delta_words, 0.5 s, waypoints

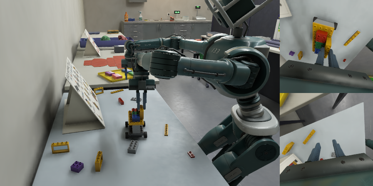R -62 432 1409, 0 100 0, 100 0 6, 40. L 7 410 902, 0 94 -34, 100 3 7, 14. Base. Camera 533, 0 36 93, 100 0 0

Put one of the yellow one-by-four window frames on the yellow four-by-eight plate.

R left 2 tipaway 0 L down 6 near 1 tipright 1 close 14 B500500500
